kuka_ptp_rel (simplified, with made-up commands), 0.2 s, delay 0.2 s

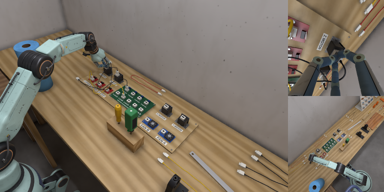R joints -22 39 54 -16 54 28, 681 234 940, 43 1 -90, 90 -1 43, 4, tips 0 -1 143, 15 5 145, -13 4 145. Torso joints 153. Base. Camera 61 -661 1679, 55 48 -69, 68 -73 4

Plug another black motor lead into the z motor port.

PTP_REL {A1 -0.04, A2 -0.25, A3 -0.52, A4 0.14, A5 0.71, A6 -0.23}
GRIP(1.4)
